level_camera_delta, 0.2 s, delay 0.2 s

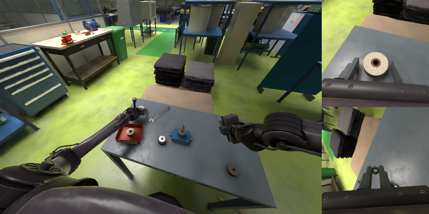R 307 442 313, 14 69 71, 29 66 -69, 15. L -163 629 590, 7 61 79, 100 0 -9, 74. Base. Camera 647, 0 72 70, 100 0 0

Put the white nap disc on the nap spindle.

R500500500500500500485 L500499500500500500473 B500500500
